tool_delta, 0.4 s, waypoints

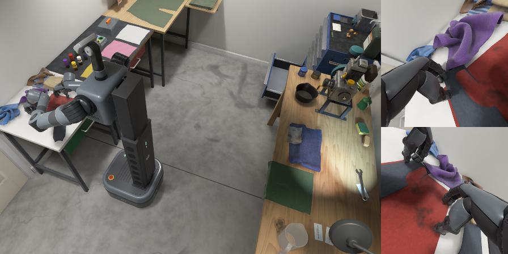R -881 1506 1353, -2 100 -1, -98 -2 19, 64, tips 17 6 124, 27 87 124, 6 87 124, -16 87 121. L -1022 1511 1199, 11 99 -9, 95 -13 -29, 30, tips 17 -23 123, 26 -69 125, 6 -70 125, -15 -70 121. Base. Camera 1531, 5 80 59, 100 -6 0

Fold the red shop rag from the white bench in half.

R506500510500500501501t500500500i500500500m500500500r500500500 L499501502499500500501t500500500i500499499m500500500r500500500 B500500500
